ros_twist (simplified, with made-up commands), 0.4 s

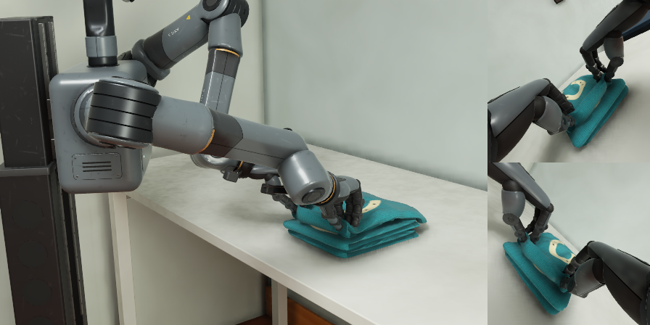R 524 -191 71, 26 34 -91, 54 72 43, 1, tips 19 35 124, 24 54 126, 6 53 126, -13 48 121. L 452 -89 71, 42 5 -91, -90 -13 -42, 0, tips 13 -37 123, 24 -53 126, 6 -55 127, -13 -48 121. Base. Camera 282 -1392 507, 4 97 -25, 100 -5 -3

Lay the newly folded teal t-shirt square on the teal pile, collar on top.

right_twist: {linear: {x: -0.016, y: -0.010, z: -0.003}, angular: {x: 0.00, y: 0.00, z: 0.00}}
right_gripper: {position: 0.000}
right_thumb: {thumb_x: 0.000, thumb_y: 0.000, thumb_z: 0.000}
right_index: {index_x: 0.000, index_y: 0.000, index_z: 0.000}
right_middle: {middle_x: 0.000, middle_y: 0.000, middle_z: 0.000}
right_ring: {ring_x: 0.000, ring_y: 0.000, ring_z: 0.000}
left_twist: {linear: {x: -0.014, y: -0.010, z: 0.000}, angular: {x: 0.00, y: 0.00, z: 0.00}}
left_gripper: {position: 0.000}
left_thumb: {thumb_x: 0.000, thumb_y: 0.000, thumb_z: 0.000}
left_index: {index_x: 0.000, index_y: 0.000, index_z: 0.000}
left_middle: {middle_x: 0.000, middle_y: 0.000, middle_z: 0.000}
left_ring: {ring_x: 0.000, ring_y: 0.000, ring_z: 0.000}
cmd_vel: {linear: {x: 0.000, y: 0.000}, angular: {z: 0.000}}
